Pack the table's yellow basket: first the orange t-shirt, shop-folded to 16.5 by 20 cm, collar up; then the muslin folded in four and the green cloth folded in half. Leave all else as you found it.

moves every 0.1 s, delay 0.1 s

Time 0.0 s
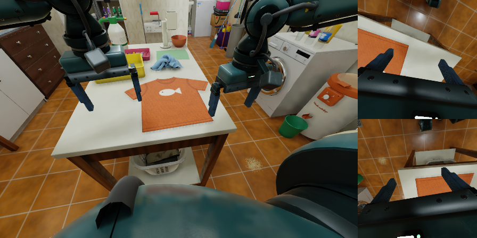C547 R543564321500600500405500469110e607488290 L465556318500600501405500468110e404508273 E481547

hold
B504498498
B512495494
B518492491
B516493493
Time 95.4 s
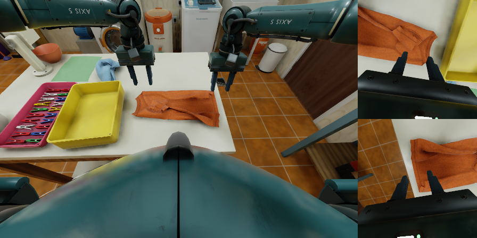C555 R545587348500598482400500498046e597519306 L472584351500600491400500499046e418514306 E500555

hold
hold
R500500499500502500476 L501501499500500500490
R500500498501504499500 L501502497501501501500
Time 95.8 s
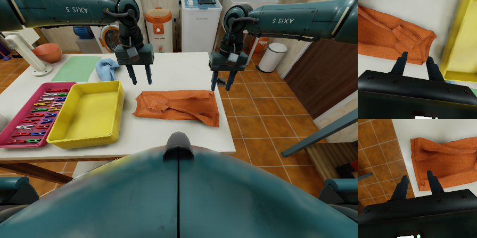C555 R546586348500598483400500498046e598518305 L472584352501600491400500498046e417513306 E500555

R500501496501506499500 L501503495
R500501494501509499500 L501503494501502500500
R500502493501512499500 L501505492
R500502491501515498500 L502506490501502500500
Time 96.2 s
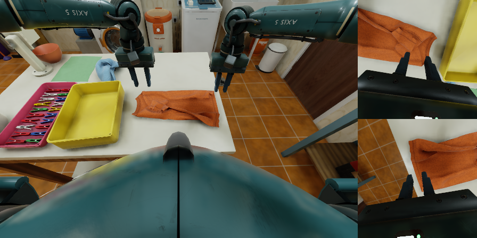C555 R546587346500599484400501509022e599518305 L472585349500600492400500500036e417513305 E500555

R500504489501517498500e506494495 L502508489501503500500
R499505488502519498500 L503509489502504500500
R499505488502520498500 L502511489502503500500
R499506488502520498500 L502511489502503500500
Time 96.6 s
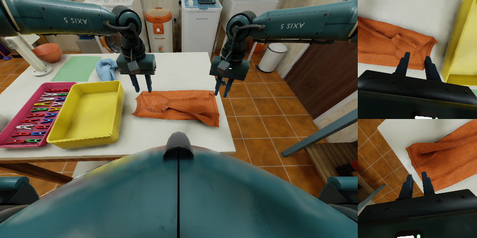C555 R546588341499599487406504534022e602516303 L473588345500600495400500505036e415514304 E500555

R500506489502520498500 L502511489501503500500
R499507489502520498500 L502512490501504500500
R499507489502520498500 L502512492501503500500e500500500
R499508488502520498500 L502512492502503500500
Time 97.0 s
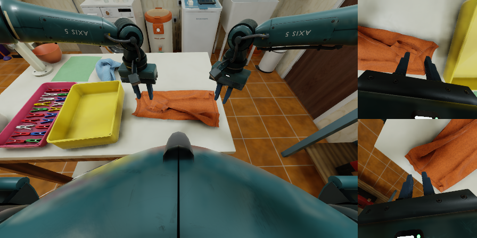C555 R545591337499600491420504560022e604515301 L474593340500600497400500509036e413515304 E500555

R499509488502520498500e500495498 L503512493502503500500
R499509489501520498500 L502513493502504500500
R499509490501520498500 L502513495501504500500
R499510489502520498500 L502513495501503500500
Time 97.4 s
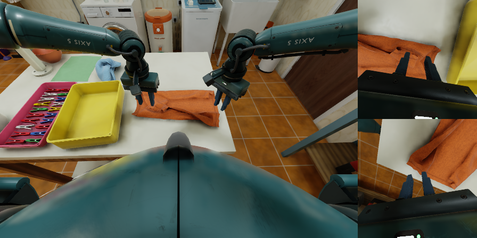C555 R545595332499600494440505580022e605513300 L475598338499600499401500514036e413515304 E500555

R499510489502520499500 L502514496501503500500
R498511490502519499500 L502515496500503500500
R498513490501519499500 L503515497500503500500
R498514490501519500500 L504516498500503500500
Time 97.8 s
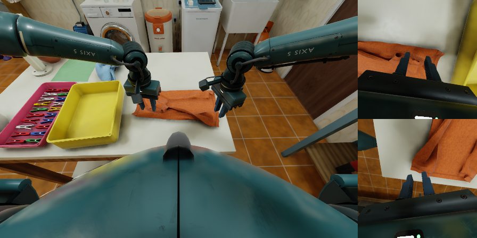C555 R544599328500600497465503594022e606513299 L476604336499600500402500519036e414518305 E500555

R499513490501517500500e499500501 L504515498500503500500
R499512492501515500500 L504513499500503500500
R498510494501512500500 L503511499
R499509495501510500500e502508501 L502509500500501500500
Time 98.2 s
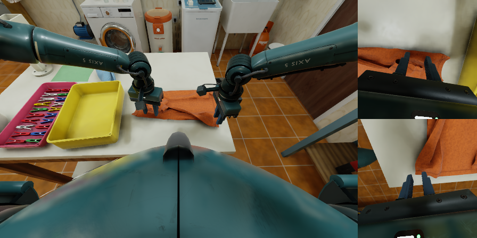C555 R544605324500600499489501599022e605514300 L478610335500600500403500523036e416521307 E500555

R500506496501507500500e503509500 L501507500500501500500
R500504498501505500500e503510500 L501504500
R500502499e502506500 L500502500
Re501503500
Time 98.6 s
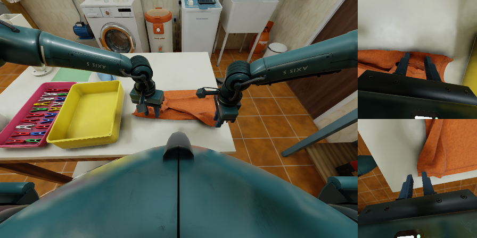C555 R544607323500600500498500600022e606517300 L478613335500600500403500524036e417523307 E500555

hold
hold
L501500502
L503500504
L505500507
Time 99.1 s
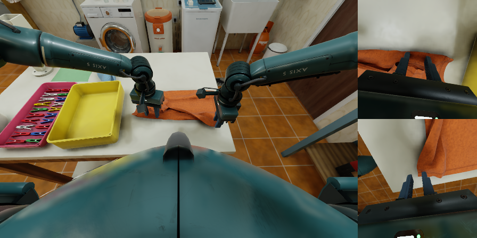C555 R544607322500600501498499600022e606518300 L478613335500600500403500524036e417523308 E500555

L507500510
L508500513
L510500514
L510500516
